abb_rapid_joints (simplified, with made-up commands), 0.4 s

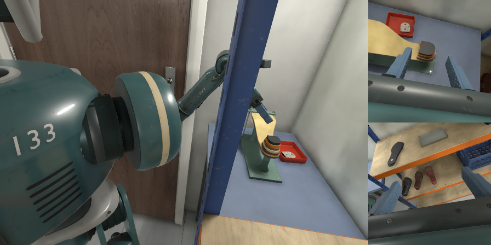R joints 93 111 -49 135 -41 58 -12, 300 -263 393, 61 66 -43, 72 -69 -5, 110. L joints -50 22 118 130 -107 100 5, 30 615 242, 42 58 -70, 80 -60 -1, 63. Torso joints 387. Base. Camera 347 116 496, -73 46 -50, 49 87 7
T_ROB_R: MoveAbsJ [93.3,111.4,-49.4,135.2,-40.9,57.6,-11.8], v10, fine, tool0;
T_ROB_R: g_MoveTo 110.0;
T_ROB_L: MoveAbsJ [-49.5,22.2,118.1,129.7,-107.4,100.4,5.0], v10, fine, tool0;
T_ROB_L: g_MoveTo 62.6;
Set_torso [386.5];
Set_base [0.0,0.0,0.0];

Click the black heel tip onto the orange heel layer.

T_ROB_L: MoveAbsJ [-49.7,22.3,118.6,129.7,-107.0,100.7,5.1], v10, fine, tool0;
Set_base [0.0,0.1,0.0];
